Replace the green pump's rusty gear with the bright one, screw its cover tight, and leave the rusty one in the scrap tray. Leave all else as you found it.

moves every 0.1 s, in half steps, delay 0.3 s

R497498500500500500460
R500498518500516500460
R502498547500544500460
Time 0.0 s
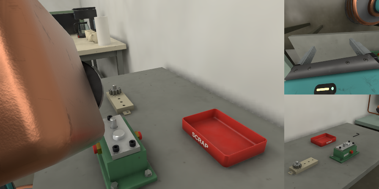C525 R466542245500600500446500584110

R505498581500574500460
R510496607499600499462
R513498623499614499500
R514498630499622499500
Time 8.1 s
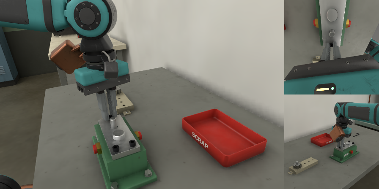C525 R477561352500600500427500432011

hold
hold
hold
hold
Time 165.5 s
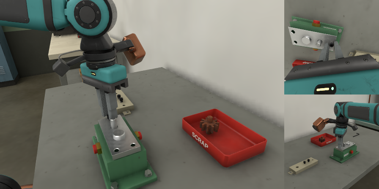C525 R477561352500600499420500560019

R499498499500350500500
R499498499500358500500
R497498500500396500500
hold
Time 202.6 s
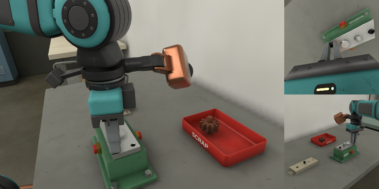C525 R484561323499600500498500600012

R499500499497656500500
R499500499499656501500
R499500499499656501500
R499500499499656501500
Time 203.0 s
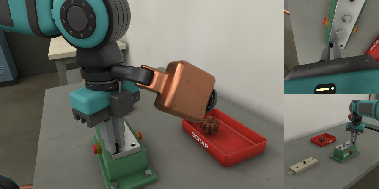C525 R484561323500600501573499568012

R499500499499656501500
R497498500499656501500
R497498500500656500500
R497498500500656500500
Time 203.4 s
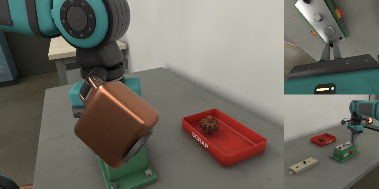C525 R484561323500600500600500492012

R497498500500656500500
R497498500500648500500
R497498500500610500500
hold
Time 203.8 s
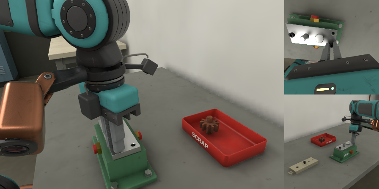C525 R485561323501600500561500420012

R497498500501528501500
hold
hold
hold
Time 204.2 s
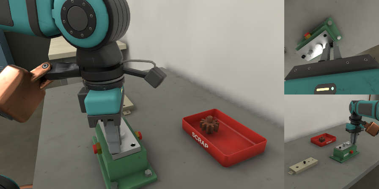C525 R485561323500600499500499400012

R497498500500500500510
R497498500500500500507
hold
hold
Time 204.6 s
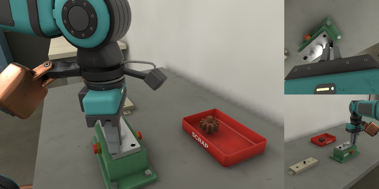C525 R485561323500600500496500400012

R499498501500492500500
R497498500500454500500
R497498500500412500500
R497496500500378500500
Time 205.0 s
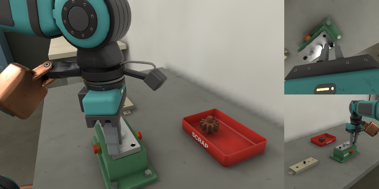C525 R484561323500600500496500400019

R499496501500360500500
R499496501500354497500
R499498501500350497500
R497498500500350497500
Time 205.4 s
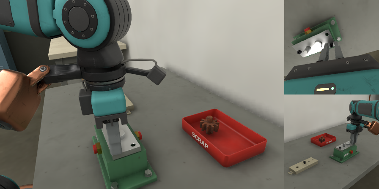C525 R484561323499600500531500405019

R497498500499350499500
R497498500499350499500
R497496500500350500500
R497496500500350500500
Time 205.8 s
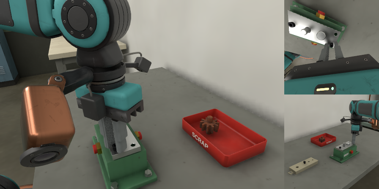C525 R485561323500600500589500455019

R497496500500352500500
R497498500501352499500
R497498500501350499500
R497498500501350499500
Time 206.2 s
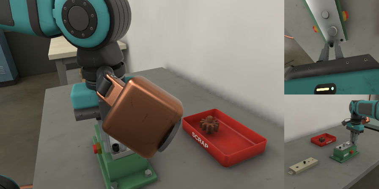C525 R485561323500600500594500533019

R497496500501350499500
R497496500501350499500
R497496500501350499500
R499498501500350500500
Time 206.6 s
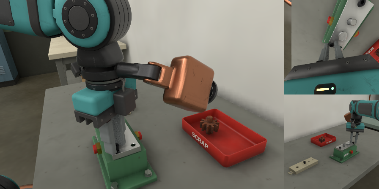C525 R484561323500600500541500591019

R499498501500352500500
R499498501500352500500
R497496500501350501500
R497496500501350501500
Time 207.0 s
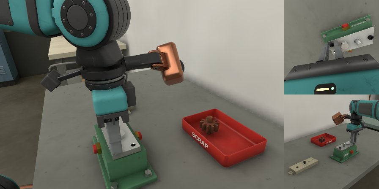C525 R484561323500600500463500593019

R497496500501350501500
R497498500500350500500
R497498500500358500500
R497498500500396500500
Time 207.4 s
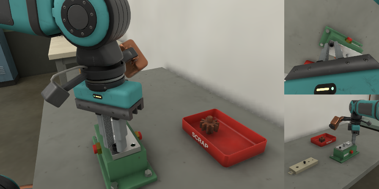C525 R484561323500600500407500538019

R497498500500438500500
hold
R497498500500492500481
hold
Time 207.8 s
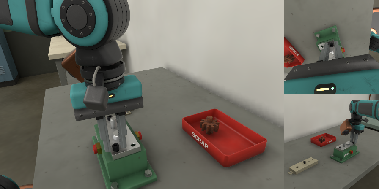C525 R484561323500600500407500464019

hold
hold
R497498500500508500500
R497498500500544500500
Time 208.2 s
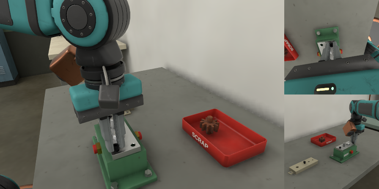C525 R484561323500600500411500454011

R497498500500588500500
R497498500500622500500
R497498500500640500500
R497498500500646500500
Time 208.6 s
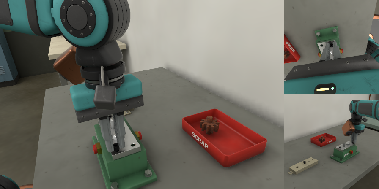C525 R484561323500600500407500464011

R497498500500648500500
R497498500500650500500
R497498500500650500500
R497498500500650500500
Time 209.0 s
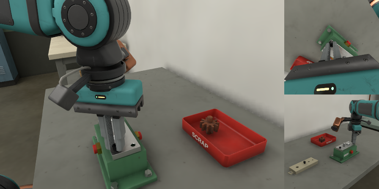C525 R484561323500600500407500536011

R497498500499650499500
R497498500499648499500
R497498500499648499500
R497498500499650499500
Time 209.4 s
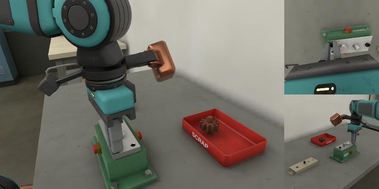C525 R484561323499600501461499592011

R497498500497650500500
R497498500499650501500
R497498500499650501500
R497498500499650501500
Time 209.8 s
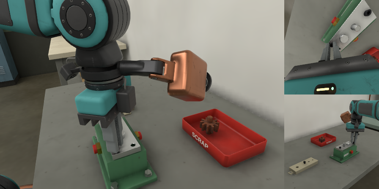C525 R484561323500600501539499592011

R497498500499650501500
R497498500499650501500
R497498500499648501500
R497498500500648500500
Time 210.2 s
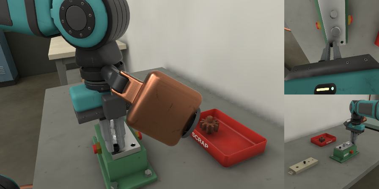C525 R484561323500600500594499535011

R497498500500650500500
R497498500501650501500
R497498500501650501500
R497498500501650501500
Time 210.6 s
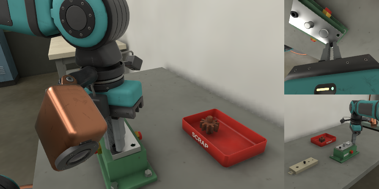C525 R484561323501600500590499457011

R497498500501642501500
R497498500501604501500
R497498500501562501500
hold
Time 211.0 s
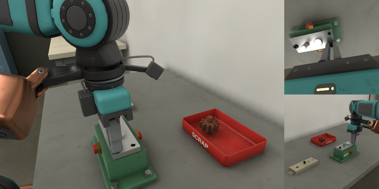C525 R484561323501600500532499405011

hold
hold
hold
R497498500500500500510
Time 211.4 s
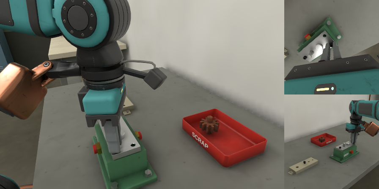C525 R484561323500600500496500400011

R497498500500500500508
hold
hold
R499496501500492500500
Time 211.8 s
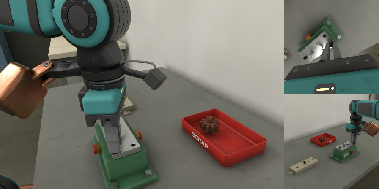C525 R484561323500600500495500400020

R499496501500454500500
R499498501500412500500
R497498500499376499500
R497498500499360499500
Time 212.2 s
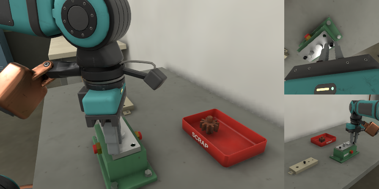C525 R484561323500600500498500400019

R497498500499354499500
R497498500500352500500
R497498500500350500500
R497498500500350500500
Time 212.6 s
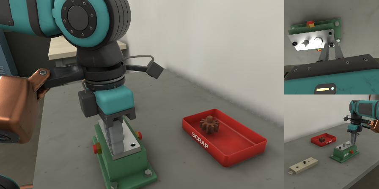C525 R484561323500600500557500418019

R497496500501350499500
R499496501501350499500
R499498501501350499500
R497498500500350497500
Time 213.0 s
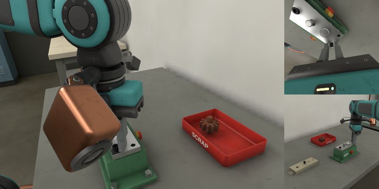C525 R484561323499600500599501484019

R497498500500350497500
R497496500500350497500
R497498500500352500500
R497498500500352500500
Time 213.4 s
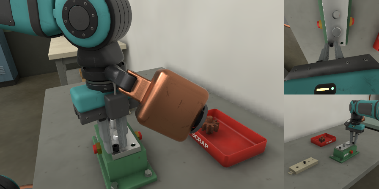C525 R485561323500600500580500560019

R497498500500350500500
R497498500501350499500
R497498500501350499500
R497498500501350501500
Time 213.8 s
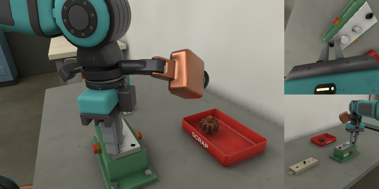C525 R484561323500600500513500599019

R497498500501350501500
R499498501501350501500
R499498501500352500500
R497498500500352500500
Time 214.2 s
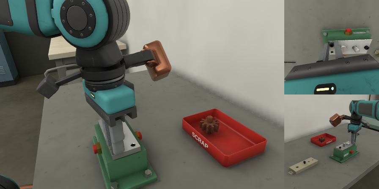C525 R484561323500600500437500578019

R497496500500350500500
R497498500500358500500
R499498499500394500500
hold
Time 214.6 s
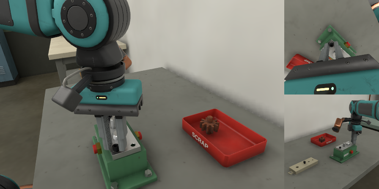C525 R484561323500600500400500509019

hold
R499498501499492501481
hold
hold
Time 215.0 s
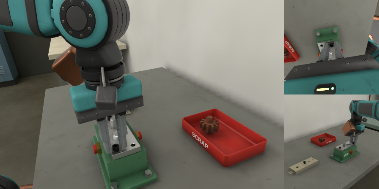C525 R484561323500600500410500456019

hold
R497496500500508500500
R497496500500544500500
R497498500500588500500
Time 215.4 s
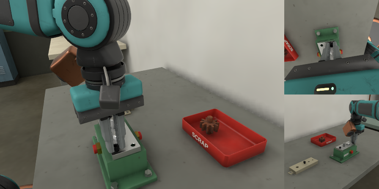C525 R485561323500600499411500454011

R499498501501622499500
R499498501501640499500
R499498501501646499500
R499498501501648499500
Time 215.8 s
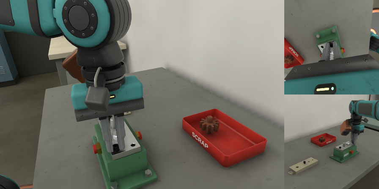C525 R484561323499600499402499479011

R499498501500650497500
R499498501500650497500
R499498501499650499500
R499498501499650499500
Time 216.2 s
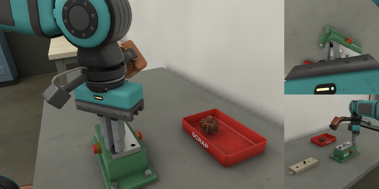C525 R484561323499600500415499553011

R500498500499650499500
R500498500499650499500
R500498500499650499500
R500498500499650499500
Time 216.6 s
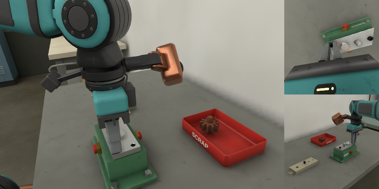C525 R484561323499600500480499598011

R500498500499650499500
R500498500497648500500
R499498499497648500500
R499498499497650500500
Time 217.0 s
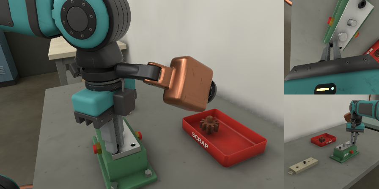C525 R484561323500600501557499582011

R499498499499650499500
R499498499500650500500
R499498499500650500500
R499498499499650501500
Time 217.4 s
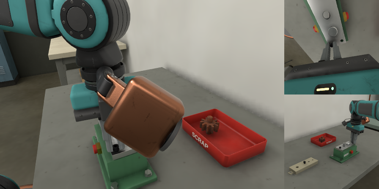C525 R484561323500600500599500516011

R499498499499650501500
R499498499500650503500
R497498500501650501500
R497498500500642500500
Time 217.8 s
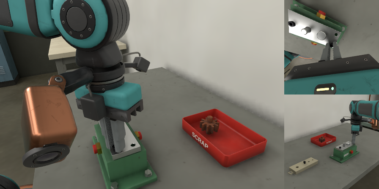C525 R485561323501600500580499440011

R497496500500604500500
R497496500500560500500
hold
hold
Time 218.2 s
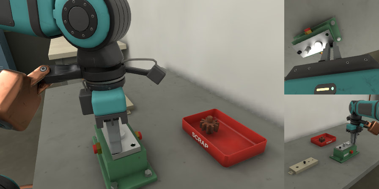C525 R485561323500600499514499401011

hold
hold
R497496500500502500510
R497496500500500500508
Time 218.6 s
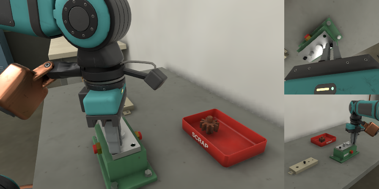C525 R485561323500600499496499400011

hold
R497498500
R497498500500494500500
R497498500500456500500
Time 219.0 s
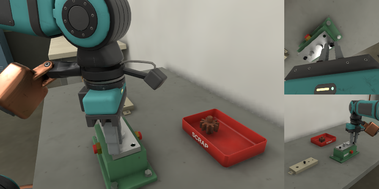C525 R485561323500600499496499400019

R497498500500412500500
R497498500500376500500
R497498500500360500500
R499498501500354500500
R499498501500352500500
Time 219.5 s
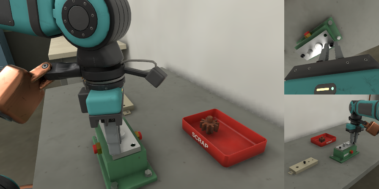C525 R484561323500600500514500401019

R499498501501350499500
R497498500501350499500
R497498500500350497500
R497498500499350499500
